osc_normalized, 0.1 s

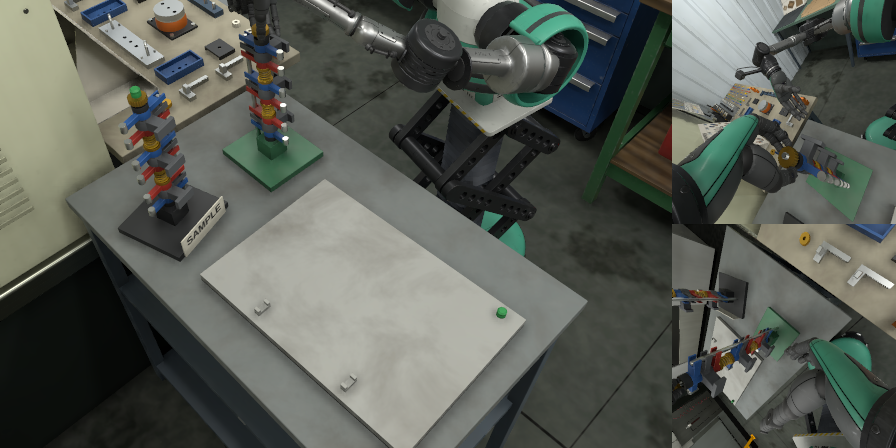R 404 -236 247, -2 99 -17, 40 -14 -90, 96, tips 15 -12 123, 21 106 124, 4 106 125, -13 107 122, -28 104 102. L 501 -95 339, 0 0 -100, 30 95 0, 30, tips 15 -23 124, 25 -68 125, 6 -68 125, -10 -42 56, -22 -42 51. Base. Camera 918 925 1079, -31 -55 -77, -86 50 -1

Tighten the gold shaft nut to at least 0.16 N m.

[0.000, 0.000, 0.000, 0.000, 0.000, 0.000, -1.00, 0.000, 0.000, 0.000, 0.000, 0.000, 0.000, 0.000, 0.000, 0.000, 0.000, 0.000, 0.000, 0.000, 0.000, 0.000, 0.002, -0.002, 0.002, 0.006, 0.000, 0.277, 0.31, 0.002, 0.007, 0.000, 0.000, -0.006, 0.000, 0.000, 0.000, 0.000, 0.000, 0.000, 0.000, 0.000, 0.000, 0.000, 0.000, 0.000, 0.000]
